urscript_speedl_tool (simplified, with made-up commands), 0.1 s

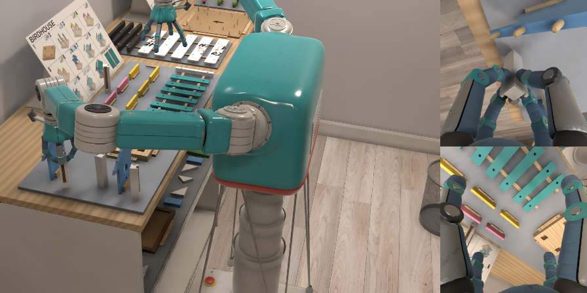R -157 838 1826, 0 100 -1, -26 -1 -97, 126, tips 0 -73 123, 72 0 123, 0 72 123, -72 0 123. L -399 964 1317, 0 100 0, -25 0 97, 11, tips 0 13 121, 12 0 122, 0 -11 121, -12 0 121. Base. Camera 1083, 2 57 82, 100 -4 0

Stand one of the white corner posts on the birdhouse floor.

right: speedl(in_tool([0.000, 0.000, 0.000, 0.00, 0.00, 0.00]), a=5)
right: rq_move(0)
right: set_thumb([0.000, 0.000, 0.000])
right: set_index([0.000, 0.000, 0.000])
right: set_middle([0.000, 0.000, 0.000])
right: set_ring([0.000, 0.000, 0.000])
left: speedl(in_tool([-0.108, 0.122, -0.107, 0.00, 0.00, -0.76]), a=5)
left: rq_move(255)
left: set_thumb([0.000, 0.000, 0.000])
left: set_index([0.000, 0.000, 0.000])
left: set_middle([0.000, 0.000, 0.000])
left: set_ring([0.000, 0.000, 0.000])
set_base([0.000, 0.000, 0.00])
